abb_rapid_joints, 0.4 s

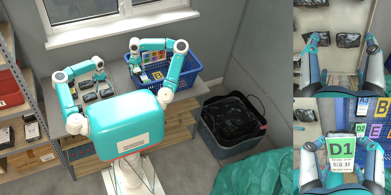R joints 123 69 -90 113 -58 88 21, 391 -205 277, 0 0 -100, -71 -70 0, 95, tips 0 -56 124, 52 0 123, 0 52 123, -55 0 123. L joints 104 30 -85 81 -76 83 27, 486 34 131, 0 0 -100, 72 -69 -1, 126, tips 0 73 123, 73 0 123, 0 -73 123, -73 0 123. Torso joints 336. Base. Camera -848 212 1447, 62 -25 -75, -37 -93 0
T_ROB_R: MoveAbsJ [122.9,69.3,-90.0,112.7,-57.5,88.0,21.2], vmax, fine, tool0;
T_ROB_R: g_MoveTo 95.1;
T_ROB_R: Set_thumb [0.0,-56.3,124.3];
T_ROB_R: Set_index [52.0,0.0,123.2];
T_ROB_R: Set_middle [0.0,52.1,123.0];
T_ROB_R: Set_ring [-54.9,0.0,122.9];
T_ROB_L: MoveAbsJ [103.7,30.4,-85.0,81.3,-75.9,82.5,26.8], vmax, fine, tool0;
T_ROB_L: g_MoveTo 126.1;
T_ROB_L: Set_thumb [0.0,72.7,122.9];
T_ROB_L: Set_index [72.7,0.0,123.1];
T_ROB_L: Set_middle [0.0,-72.8,122.9];
T_ROB_L: Set_ring [-72.8,0.0,122.6];
Set_torso [335.5];
Set_base [0.0,0.0,0.0];

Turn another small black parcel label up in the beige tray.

T_ROB_R: MoveAbsJ [114.6,81.6,-93.7,116.8,-65.7,85.4,10.6], vmax, fine, tool0;
T_ROB_R: g_MoveTo 80.5;
T_ROB_R: Set_thumb [0.0,-45.2,124.9];
T_ROB_R: Set_index [33.0,-2.0,122.2];
T_ROB_R: Set_middle [-3.0,30.1,121.0];
T_ROB_R: Set_ring [-30.9,-2.0,121.9];
T_ROB_L: MoveAbsJ [103.1,26.4,-85.5,76.1,-76.4,82.0,25.8], vmax, fine, tool0;
T_ROB_L: Set_thumb [0.0,72.3,123.0];
T_ROB_L: Set_index [73.0,0.0,123.5];
T_ROB_L: Set_middle [0.0,-72.3,123.1];
T_ROB_L: Set_ring [-72.7,0.0,122.6];
